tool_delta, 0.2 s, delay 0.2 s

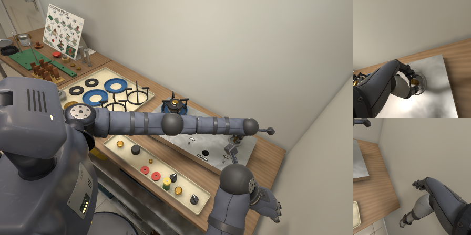R 271 598 242, 0 100 0, 100 0 6, 96, tips 15 -12 123, 21 106 124, 4 106 125, -13 107 122, -28 104 102. L 373 784 662, 0 100 0, -12 0 -99, 21, tips 15 -29 125, 24 -65 125, 6 -65 126, -10 -40 65, -22 -40 59. Base. Camera 871, 6 71 70, 100 -9 0

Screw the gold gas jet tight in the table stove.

R501500500 L500499500501499501492t500494500i500505500m500505500r500500501l501501501 B500500500
